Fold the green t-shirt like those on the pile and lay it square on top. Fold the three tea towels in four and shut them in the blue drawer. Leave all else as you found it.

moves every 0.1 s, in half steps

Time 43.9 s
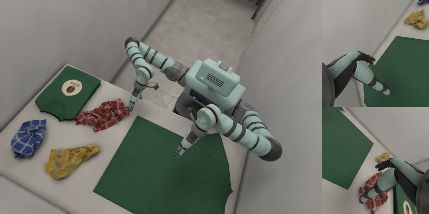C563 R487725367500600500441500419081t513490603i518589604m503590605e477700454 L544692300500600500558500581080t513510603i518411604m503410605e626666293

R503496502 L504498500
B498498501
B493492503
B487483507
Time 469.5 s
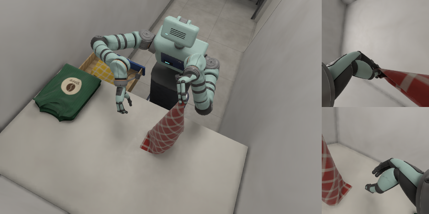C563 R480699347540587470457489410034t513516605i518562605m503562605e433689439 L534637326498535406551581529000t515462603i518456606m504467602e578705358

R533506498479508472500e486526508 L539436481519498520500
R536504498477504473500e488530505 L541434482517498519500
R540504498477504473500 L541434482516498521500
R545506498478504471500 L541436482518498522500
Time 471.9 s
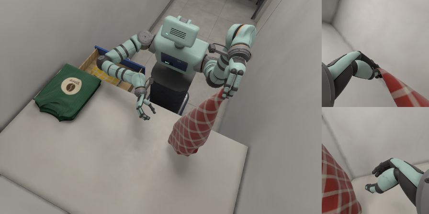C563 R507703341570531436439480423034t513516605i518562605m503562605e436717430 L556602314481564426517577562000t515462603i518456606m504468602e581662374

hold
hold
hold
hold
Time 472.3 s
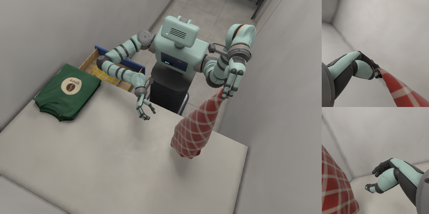C563 R507703341570531436439480423034t513516605i518562605m503562605e436717430 L556602314481564426517577562000t515462603i518456606m504468602e581662374

hold
hold
hold
hold
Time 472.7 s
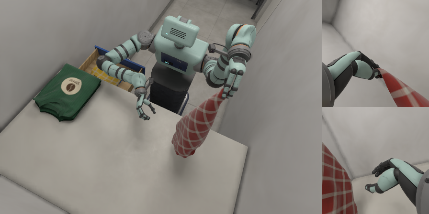C563 R507703341570531436439480423034t513516605i518562605m503562605e436717430 L556602314481564426517577562000t515462603i518456606m504468602e581662374

hold
hold
hold
hold
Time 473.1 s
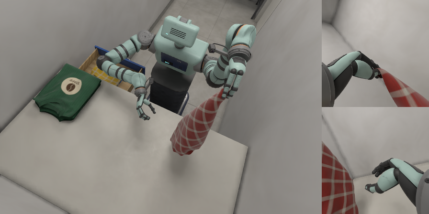C563 R507703341570531436439480423034t513516605i518562605m503562605e436717430 L556602314481564426517577562000t515462603i518456606m504468602e581662374

hold
hold
hold
hold
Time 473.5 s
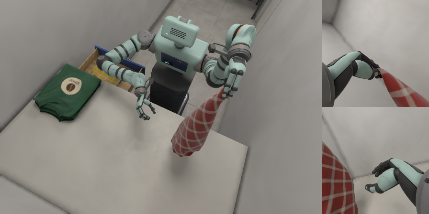C563 R507703341570531436439480423034t513516605i518562605m503562605e436717430 L556602314481564426517577562000t515462603i518456606m504468602e581662374

hold
hold
hold
hold
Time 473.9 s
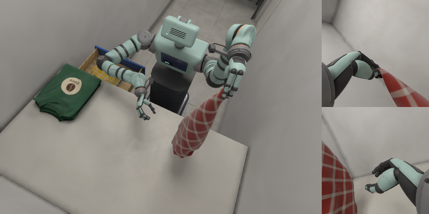C563 R507703341570531436439480423034t513516605i518562605m503562605e436717430 L556602314481564426517577562000t515462603i518456606m504468602e581662374

hold
hold
hold
hold
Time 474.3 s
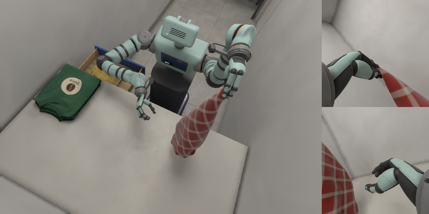C563 R507703341570531436439480423034t513516605i518562605m503562605e436717430 L556602314481564426517577562000t515462603i518456606m504468602e581662374

hold
hold
hold
hold
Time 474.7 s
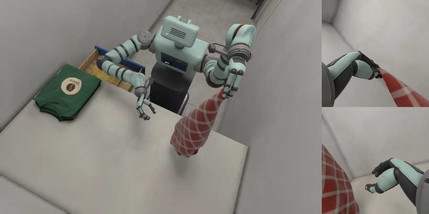C563 R507703341570531436439480423034t513516605i518562605m503562605e436717430 L556602314481564426517577562000t515462603i518456606m504468602e581662374

hold
hold
hold
hold
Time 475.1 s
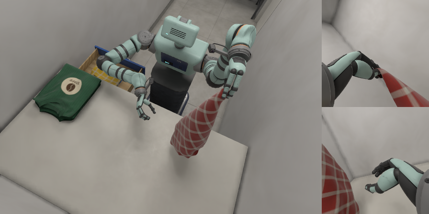C563 R507703341570531436439480423034t513516605i518562605m503562605e436717430 L556602314481564426517577562000t515462603i518456606m504468602e581662374

hold
hold
hold
hold
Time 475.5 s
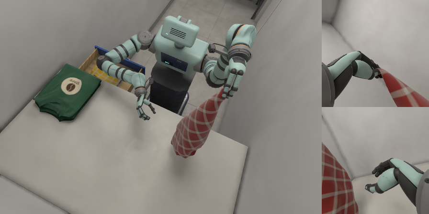C563 R507703341570531436439480423034t513516605i518562605m503562605e436717430 L556602314481564426517577562000t515462603i518456606m504468602e581662374

hold
hold
hold
hold
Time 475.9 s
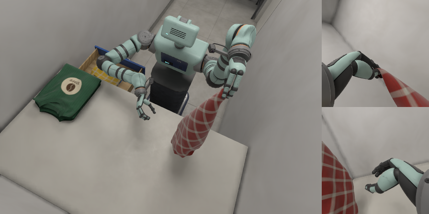C563 R507703341570531436439480423034t513516605i518562605m503562605e436717430 L556602314481564426517577562000t515462603i518456606m504468602e581662374

hold
hold
hold
hold
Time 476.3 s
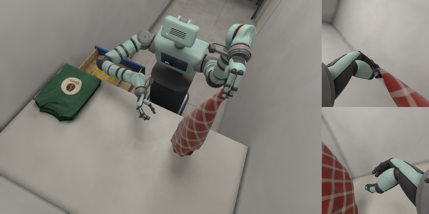C563 R507703341570531436439480423034t513516605i518562605m503562605e436717430 L556602314481564426517577562000t515462603i518456606m504468602e581662374

hold
hold
hold
R500498504498500499500 L499498509498506499500
R499498506 L499500513497514501500
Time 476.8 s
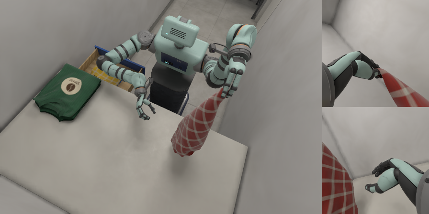C563 R507703341570531436439480424034t513516605i518562605m503562605e436718431 L555602315478564426519577561000t515462603i518456606m504468602e581662374

R497498510 L499500518496520500500
R494498510 L498500520495524497500
R494498510e490498510 L497502521495526497500
R493500512499500497500e492498509 L495502520494528499500
